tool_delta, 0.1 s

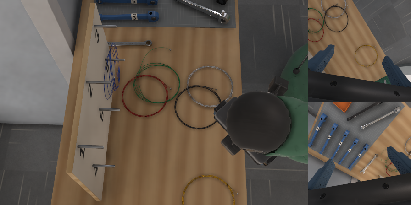R -11 722 795, 0 100 0, 72 0 -70, 110. L 129 715 243, 5 97 23, 65 15 -75, 101. Camera 996, -5 91 41, 100 5 0

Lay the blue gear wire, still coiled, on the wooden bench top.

R500500500500500500500 L498484506514514505497
